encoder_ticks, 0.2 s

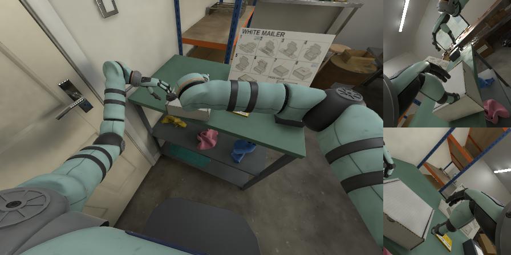R joints 94 20 -72 97 68 -123 137, 538 76 181, 41 -3 -91, 91 -8 41, 65, tips 12 1 105, 18 78 105, 4 78 105. L joints 47 27 19 75 124 -128 -17, 557 254 117, 10 -43 -90, -21 87 -44, 40, tips 13 -13 104, 18 -65 105, 4 -66 106. Torso joints 235. Base. Camera 136 24 500, 57 14 -81, 21 -98 -2
3114,2280,1226,3154,2827,648,3609,65,12,1,105,18,78,105,4,78,105,2583,2351,2270,2898,3460,587,1860,40,13,-13,104,18,-65,105,4,-66,106,235,0,0,2048

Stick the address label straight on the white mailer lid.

3110,2288,1226,3157,2822,657,3603,64,12,2,105,18,78,106,4,78,105,2588,2346,2267,2895,3451,590,1860,40,13,-13,104,18,-65,105,4,-67,105,235,-7,11,2029
